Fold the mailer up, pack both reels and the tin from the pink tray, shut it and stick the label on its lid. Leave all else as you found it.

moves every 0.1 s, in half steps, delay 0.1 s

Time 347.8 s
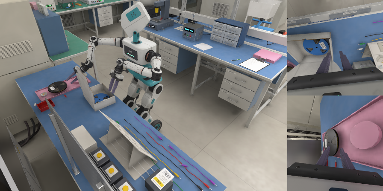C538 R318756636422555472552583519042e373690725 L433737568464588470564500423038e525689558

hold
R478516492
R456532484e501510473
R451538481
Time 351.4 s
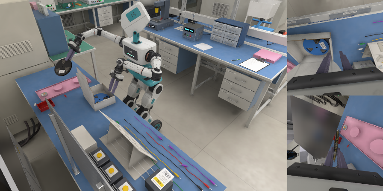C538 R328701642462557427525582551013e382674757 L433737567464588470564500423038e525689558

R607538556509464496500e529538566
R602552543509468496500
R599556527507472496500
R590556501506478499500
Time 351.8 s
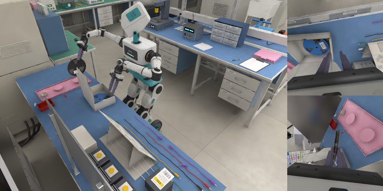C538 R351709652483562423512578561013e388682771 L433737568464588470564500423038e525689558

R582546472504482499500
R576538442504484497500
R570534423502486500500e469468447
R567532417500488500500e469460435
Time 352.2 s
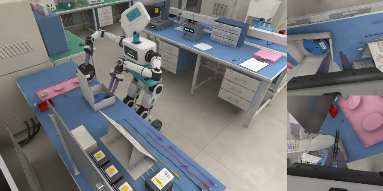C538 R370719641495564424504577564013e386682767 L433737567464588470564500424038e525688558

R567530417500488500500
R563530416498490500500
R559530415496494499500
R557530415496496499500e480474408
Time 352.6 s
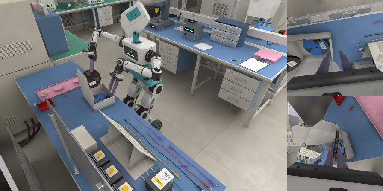C538 R383725625500564423499577564013e380676754 L433737567464588470564500424038e525689558

R553530416494498499500
R550532421492500500500
R545536428490500500500
R535544440488500500500
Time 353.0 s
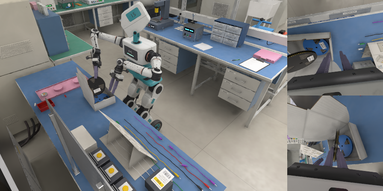C538 R395732607502560420499580560013e377673734 L433737567464588470564500424038e525689558

R527550452486500501500
R518552468484502499500
R510548480485502499500
R502546489488500500500
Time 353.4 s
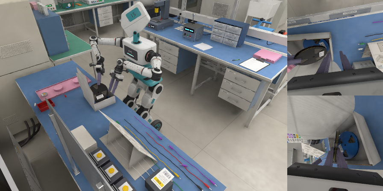C538 R401743598502552415499585552013e373688724 L433737567464588470564500423038e525689558

R501542494490500500529
R499524496
R499504496502500500500
R501500496510500500500
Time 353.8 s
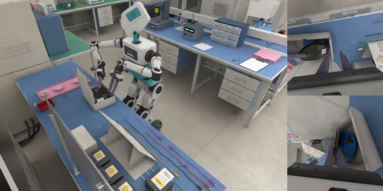C538 R401750596502548412499588548030e373699723 L433737568464588470564500423038e525689558

R500510500516500501500
R499524506525500501500
R500536512531500500500
R499542515533500502500
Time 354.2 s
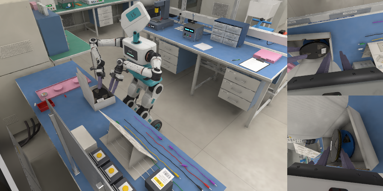C538 R401753597502560420499580560042e374692719 L433737568464588470564500423038e525689557

R499542515535500501500
R498538513535500501500
R499534515533502502500
R500526520531502500500e521466459
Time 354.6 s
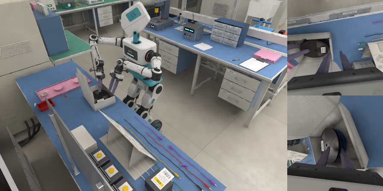C538 R401763600501580440498560580042e378678705 L433737567464588470564500424038e525689558

R501516524529500500500
R499508516518500500500
R501502506
hold
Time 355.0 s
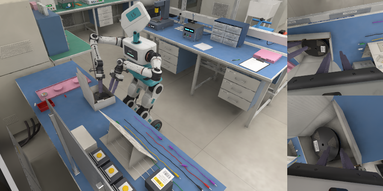C538 R401765604501588452499548587042e380674701 L433737567464588470564500423038e525689558

hold
R501464514
R500428529
R499404537e501452557
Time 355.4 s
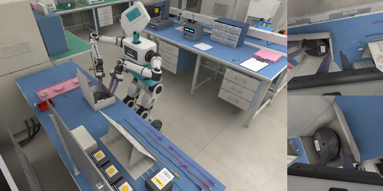C538 R401758607500587451499549587042e380670706 L433737567464588470564500423038e525689557

R496402542500500498504e504452562
R480414545499510496500
R459436549496522493513
R431470552493536487500
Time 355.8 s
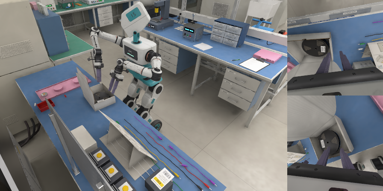C538 R396739617499586450507550586042e380663722 L433737567464588470564500423038e525689557

R409496555491546483521e492518583
R401508554488550482500e497520578
R400510550488552482506
R403512544488552482500
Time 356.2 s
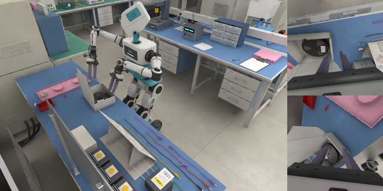C538 R375739628490583444544554572069e379668739 L433737568464588470564500423038e525689557

R407514535486552482503
R413516523485552485500
R416516517483550485500
R420516506480548483500
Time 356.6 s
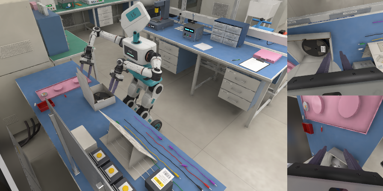C538 R356743634479578441574552542072e379674747 L433737567464588470564500423038e525689557

R422518499478550484500e491538504
R425520492479550486500
R425520490477550486500
R426518488477550486500
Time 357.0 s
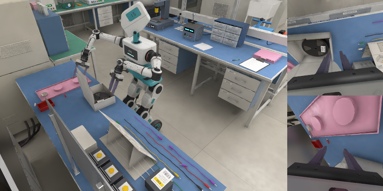C538 R341746633467572439588547508072e377679746 L433737568464588470564500423038e525688557

R429520490477548484500
R429520492477548484500
R427520492477550486500
R427522492477550486500
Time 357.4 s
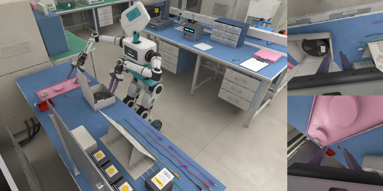C538 R324751631453567442588534467072e375685741 L433737568464588470564500423038e525688557

R427522492477550484500
R427522494477550484500e495524456
R429520494477548486500
R436518494479544488500
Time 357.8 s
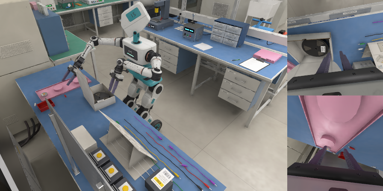C538 R308756630440563451572515432072e373692732 L433737568464588470564500423038e525689558

R444516495481540487500
R461512498486528493500
R479508498493516497500
R492502500498506498500
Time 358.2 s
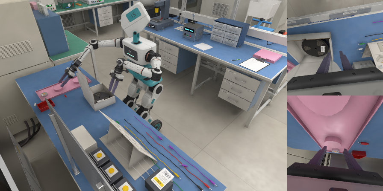C538 R298759629434563459553501415072e373697722 L433737567464588470564500423038e525689558

hold
hold
hold
B502500500
B510500500
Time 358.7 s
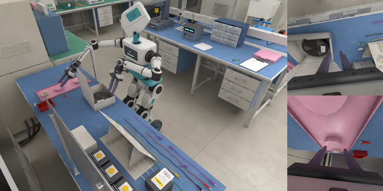C538 R297759629434563460552500414072e373697721 L433737567464588470564500423038e525689558

B524500500
B539500500
B548500500
B550500500
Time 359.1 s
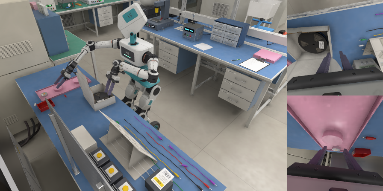C538 R288759621433563460552500414072e366697715 L423737560464588470564500423038e518689551

B545500500
B534500500
B518500500
hold
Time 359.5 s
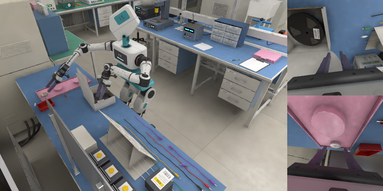C538 R273760608434563460552500414072e350697701 L409737547464589470564500423038e501689538

hold
hold
hold
hold
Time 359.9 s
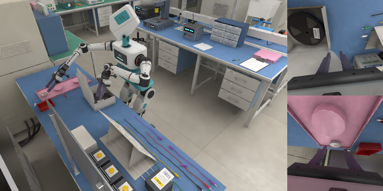C538 R274759609434563460552500414072e350697702 L410737548464588470564500423038e502689538

hold
R484518491
R468538480
R463544477
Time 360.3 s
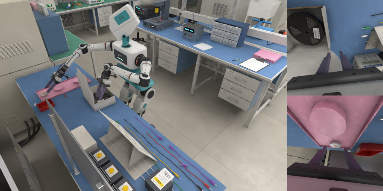C538 R272762608434563460552500414072e350698700 L410737548464588470564500423038e502689538

R466538480
R473528485
R481518487
R488508492
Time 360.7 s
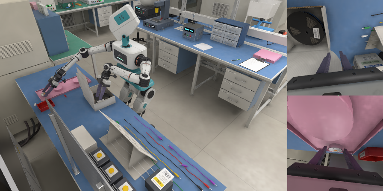C538 R264770603434563460552500414072e353706687 L410737548464588470564500424038e502689538

hold
hold
R500500502500498500460
R500500502500498500460
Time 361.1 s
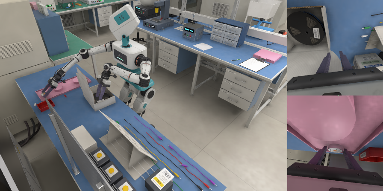C538 R264770603434563460552500415072e354706686 L410737548464588470564500423038e502689538

R500500500500500500460
hold
R500500500500500500460
R500500500500500500490
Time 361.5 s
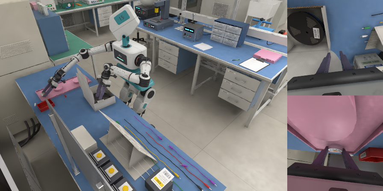C538 R264770603434563459552500415058e353706687 L410737548464588470564500423038e502689538

R500496500500500500490
R500470500500500500490
R502444502
R511438506e489458525
R518446507
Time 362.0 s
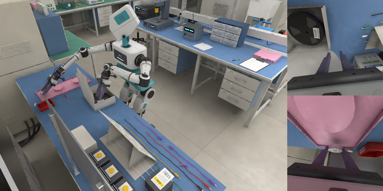C538 R265761604434563459552500415058e352700690 L410737548464588470564500423038e502689538

R515464505
R511480504
R504490501
hold
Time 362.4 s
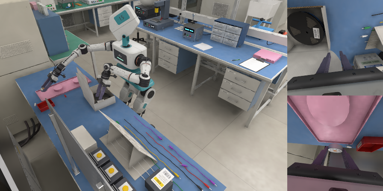C538 R267755605434563459552500415058e351697694 L410737548464588470564500423038e502689538

hold
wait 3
R502502502
hold
hold
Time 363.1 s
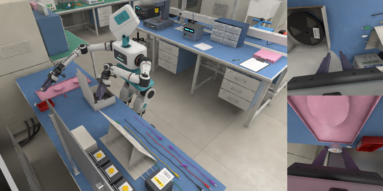C538 R268755605434563459552500415058e351697694 L410737548464588470564500423038e502689538

hold
B498500500
B490500500
B475500500
B461500500
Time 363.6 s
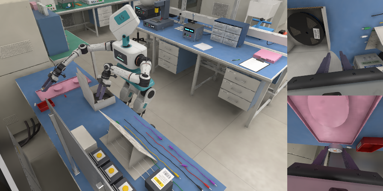C538 R270756606434563460552500415058e355697698 L411737550464588470564500423038e505689541

B453500500
B454500500
B463500500
B478500500
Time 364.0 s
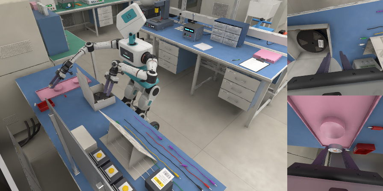C538 R285755619434563459552500415058e369697710 L427737563464588470564500423038e520689554

hold
hold
hold
hold
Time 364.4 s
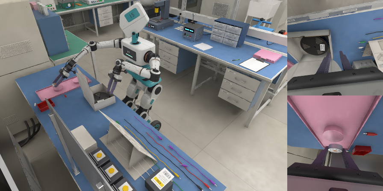C538 R288756621434563459552500415058e371697711 L429737565464588470564500423038e522689555

hold
hold
R545494510500498500500 L493490493496518493500
R592488521500494500500 L487480488493534483500
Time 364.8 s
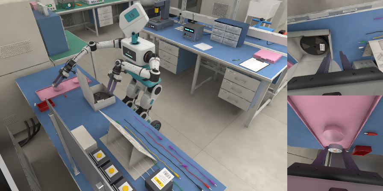C538 R288755621434563459553500415058e370696714 L429737564464589470563499422038e521688555

R613482527500492500500 L485476487490542480500
R619484525500492498500e500484573 L483476485488544478500
R623484525500492498500e504484562 L480476483488546478500
R623484527500492500500e506486550 L482474481488546478500
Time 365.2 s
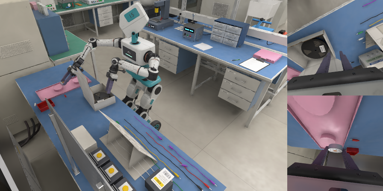C538 R310752626436563456557500418058e370693728 L426732562469591474538487408038e517685555

R623486527502492500500 L482476481489546478500
R623484525502492498500 L482472483489546478500
R619484515500492498500 L482474483488546478500
R615488502500492500500e498492492 L482474481488546478500e466474513
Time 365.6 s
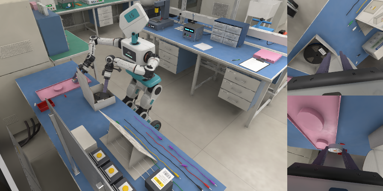C538 R337748632439563452562500421058e371692738 L422726558476594477501476403038e509682557

R607490483502492500500e494490460 L482476481488546478500e466472515
R601492464502494500500e493492432 L482474481488546480500
R593498443500494500500e494496409 L480472480488546478500
R588498428500492500500e500498396 L473464477488546478500
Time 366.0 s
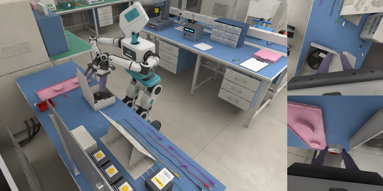C538 R361746629441563449566500425058e370690730 L418721554483596475463471412038e501677561

R582500419500492498500e509498390 L463456477488546478500
R579502413500494498500e518500386 L456450474488546480500
R567506417500496500500e524504395 L449456471489538484500
R558508423500496500500 L444466466492524489500
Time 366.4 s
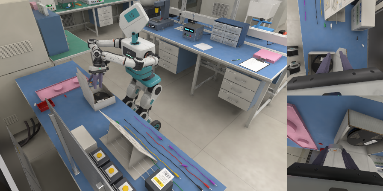C538 R381746609444563446569500428058e374690700 L409710548491596472428474436038e484669572

R549516429 L449480469495516493500
R544528434 L472490481
R539544439e534528434 L493496493496502501500
R530558453e531530449
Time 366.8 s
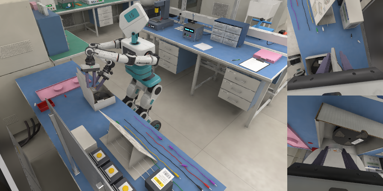C538 R392751594445563446570500429058e381695683 L401706543493595470420477444038e474668580

R518562468
R509550484
R503530495498500500520 L498500500
R500514502
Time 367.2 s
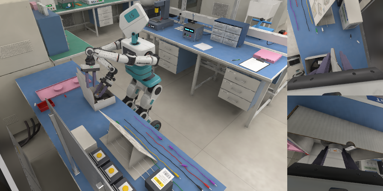C538 R396763588445563446570500429058e385701678 L401706543493595469420476445038e475668580

hold
R498504500
hold
R500500500
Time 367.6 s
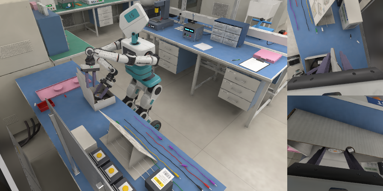C538 R396764588444563445570500429078e385702679 L401706543493595469420476445038e475668580

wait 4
R498498498
hold
hold
R503458506
R508418511502498500497e490450510
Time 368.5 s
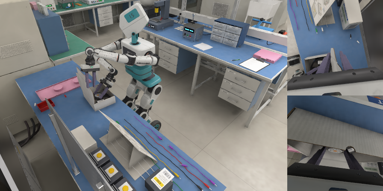C538 R395763588444563446570500429078e384700679 L401706543493595469420476444038e475668580

R503412516508492500500e489438516
R494426520515486501500e487442525
R479442527525478503500
R469452530533470504488
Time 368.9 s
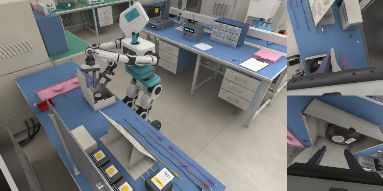C538 R396747591447566446574504433075e382690683 L401706543493595469420476444038e475668580

R464456534537466503500
R462458536539464502494
R461460538540464504500
R461460538540464504494
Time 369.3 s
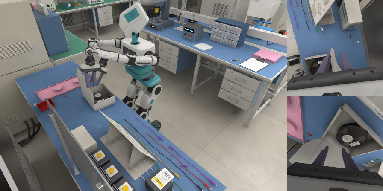C538 R387735599460580455589523461057e377678696 L401706543493595469420476445038e475668580

R461458538540462504500
R461458538540462504493
R459460539540462504500
R459458539540464504495e511470496
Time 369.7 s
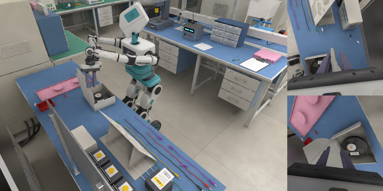C538 R378726608468590470594533496044e377672700 L401706543493595469420476445038e475668580

R458456533540464506500e519466482
R457452521540462506500
R455446499540462504500
R453444481538464505500
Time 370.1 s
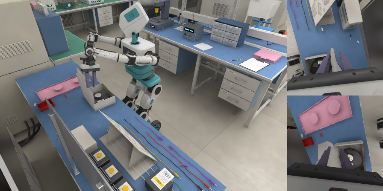C538 R369716614471595489589531533039e383665692 L401706543493595469420476445038e475668580

R451456469530474506500
R450470465519484504500
R462484473509490504500
R476492482505494505500
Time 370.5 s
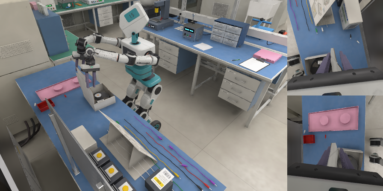C538 R360707608471596502582524553039e394664677 L401706542493595469420476444038e475668580

R486496491
hold
hold
R498500500
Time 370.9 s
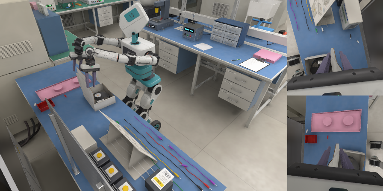C538 R357706606469595504580524555039e399665672 L401706543493595469420476445038e475668580

R498502500 L500502498
R492524500 L498524492
R484548501500500500491 L497548484500500500492
R484556503 L499556484
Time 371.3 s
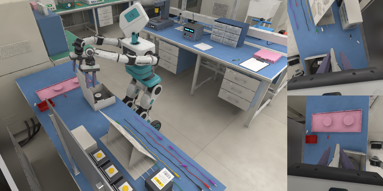C538 R356710606468595504580524555039e396667673 L401710542492595469420476445038e475670578

R493548507500498500461 L507548493500500500462
R516528517e468502535 L522528510
R534510526e472488542 L537510521
R531506524e478490535 L535502522
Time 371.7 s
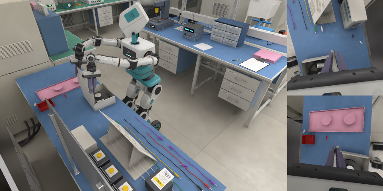C538 R357718609468595504579524556002e389668680 L404718542493595469420476445003e482674571

R522504518 L525502515
R517504515 L519502513e522492489
R515504513500504498500 L518502511502496500500e517496491
R516504511495520497500 L518502511505480503500e509498494
